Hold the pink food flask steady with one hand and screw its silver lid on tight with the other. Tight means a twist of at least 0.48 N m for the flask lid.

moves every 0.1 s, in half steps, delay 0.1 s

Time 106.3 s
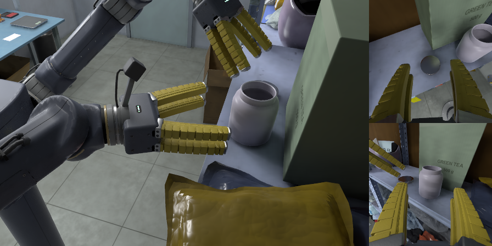C541 R513577347597505525525500403096e395591273 L535574389561567458443500418086e454575475

R529502507 L513516493
R556504515 L525532486
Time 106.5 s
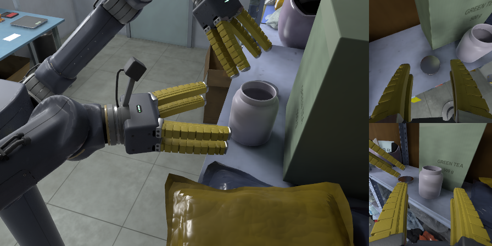C541 R514577347597505525525500403096e396591273 L535574389561567458443500418086e454575475

R572508519 L532542479
R570506517e550502537 L532540479
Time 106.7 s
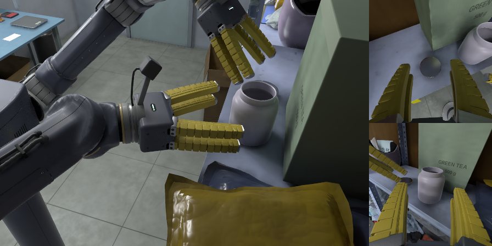C541 R521578349597506525525500403096e400591276 L539578387561567458443500418086e456577474

R560502514e542500536 L526534479
R549504511 L523528484
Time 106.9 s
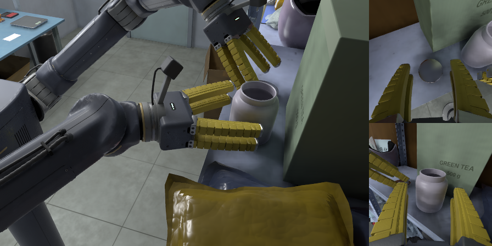C541 R527578351597506525525500403096e405592280 L542582385561567458443500418086e458579472

R529504507 L513518491
hold
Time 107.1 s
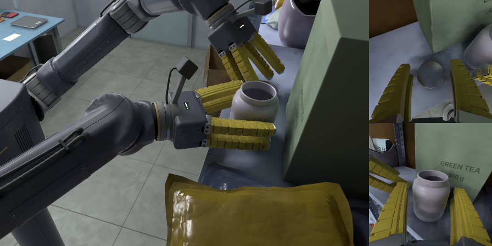C541 R532579352597506525525500403096e409592283 L544585383561567458443500418086e460581471

R498498500
hold
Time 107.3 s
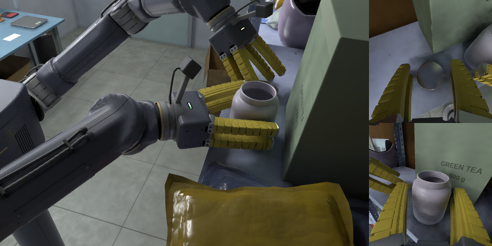C541 R532579352597505525525500403096e410592284 L544585383561567458443500418086e460581470

hold
hold
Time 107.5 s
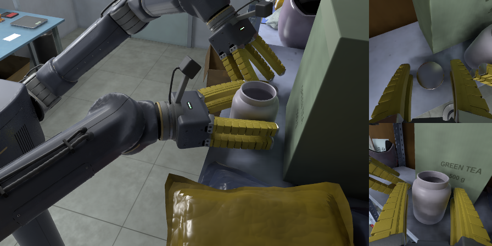C541 R533579352597505525525500403096e410592284 L544585383561567458443500418086e460581470

hold
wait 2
R500500500500500500462 L500500498500500500462
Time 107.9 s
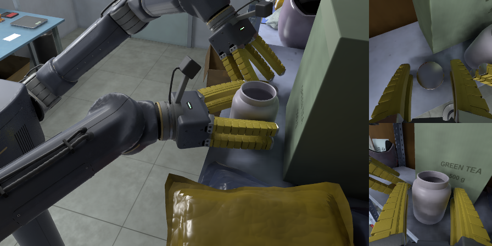C541 R533579352597505525525500403096e410592284 L544585383561567458443500418086e460581470

hold
hold
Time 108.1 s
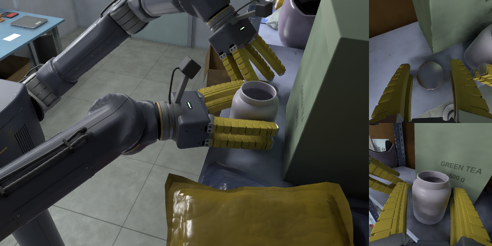C541 R533579352597505525525500403096e410592284 L544585383561567458443500418086e460581470

hold
hold
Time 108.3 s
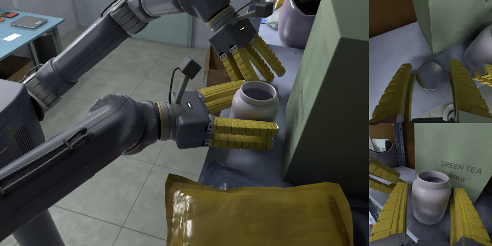C541 R533579352597505525525500403095e410592284 L544585383561567458443500418076e460581470

hold
hold
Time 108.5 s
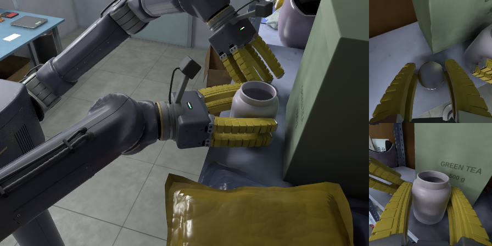C541 R533579352597505525525500403076e410592284 L544585383561567458443500418065e460581470

hold
hold
